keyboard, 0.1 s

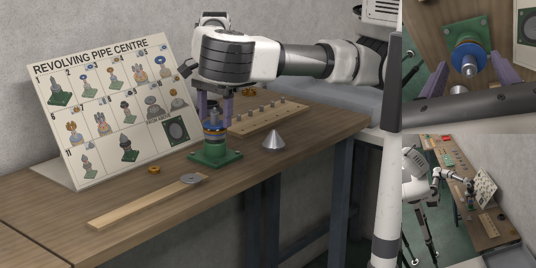R 24 558 1509, -1 100 0, -72 -1 69, 68. Base. Camera 1524, -1 37 93, 100 2 0

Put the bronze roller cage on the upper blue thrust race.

> d3 r14 w10 k1 e2 j1
